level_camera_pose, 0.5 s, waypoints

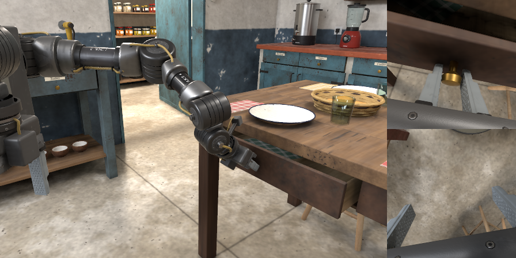R -246 242 333, 0 100 0, 13 0 99, 110. L 173 410 793, 61 64 47, 61 0 -79, 26. Camera 1084, 0 35 94, 100 0 0
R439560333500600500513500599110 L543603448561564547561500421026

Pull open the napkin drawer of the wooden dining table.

R438560333500600500513500599110 L511603423560565546561500420000
